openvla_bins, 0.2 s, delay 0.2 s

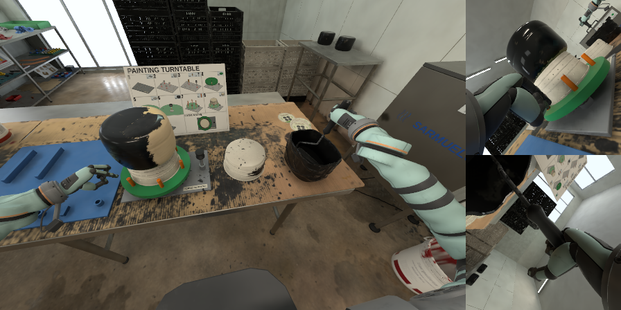R 356 -151 505, 52 -57 63, -83 -50 24, 9, tips 13 12 105, 16 34 55, 5 33 55. L -381 68 499, 43 9 90, -47 87 14, 0, tips 18 -37 67, 15 -40 105, 5 -36 62. Base. Head -11 40. Camera 1362, 3 -67 -74

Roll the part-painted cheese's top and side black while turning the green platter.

128 125 125 128 128 128 39 128 128 128 128 128 128 128 128 128 141 137 121 130 120 119 0 128 128 128 128 128 128 128 128 128 128 128 128 128 128
